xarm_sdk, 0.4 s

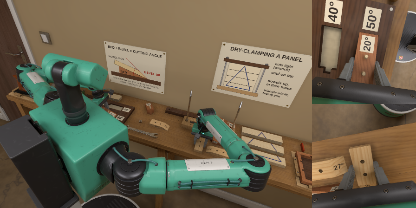R 574 -239 17, 0 0 -100, -37 93 0, 43. L 361 335 37, 9 -20 -98, -93 -37 -1, 43. Base. Camera -155 -550 885, 59 52 -62, 68 -74 2
right.set_servo_cartesian([573.8, -238.7, 17.2, 179.9, -0.2, -158.6])
right.set_gripper_position(331)
left.set_servo_cartesian([360.6, 335.0, 36.9, -179.3, -12.4, -68.5])
left.set_gripper_position(335)
base.move(0.0, 0.0, 0.0)

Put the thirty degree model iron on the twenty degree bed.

right.set_servo_cartesian([567.3, -223.6, 59.2, 179.9, -1.0, -161.6])
right.set_gripper_position(255)
left.set_servo_cartesian([360.3, 335.0, 35.0, -179.3, -12.4, -68.4])
left.set_gripper_position(420)
